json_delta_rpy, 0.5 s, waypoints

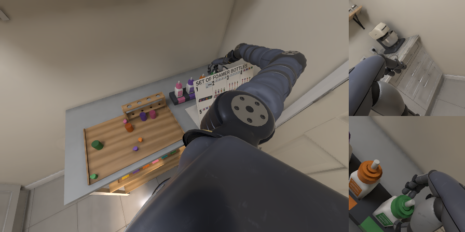R 286 -799 128, 1 1 -100, 97 -23 0, 50, tips 15 14 124, 24 79 126, 6 79 125, -10 40 66, -21 39 60. L 429 419 316, 32 11 -94, -88 -32 -34, 96, tips 15 12 123, 21 -106 124, 4 -106 125, -13 -107 122, -28 -104 102. Base. Head -54 55. Camera 93 -59 633, 34 -46 -82, -81 -59 0

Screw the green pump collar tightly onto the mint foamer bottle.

{"right": {"position": {"x": 0.0, "y": 0.5, "z": 0.2}, "rotation": {"roll": -0.3, "pitch": 0.1, "yaw": 0.5}, "grip": 0.35, "thumb": {"thumb_x": 0.0, "thumb_y": 11.0, "thumb_z": 0.0}, "index": {"index_x": 0.0, "index_y": -11.0, "index_z": 0.0}, "middle": {"middle_x": 0.0, "middle_y": -11.0, "middle_z": 0.0}, "ring": {"ring_x": -0.1, "ring_y": 0.0, "ring_z": -0.4}, "little": {"little_x": 0.3, "little_y": 0.0, "little_z": 0.0}}, "left": {"position": {"x": -0.4, "y": 0.4, "z": -0.1}}, "head": {"pan": 0.1, "tilt": 0.0}}
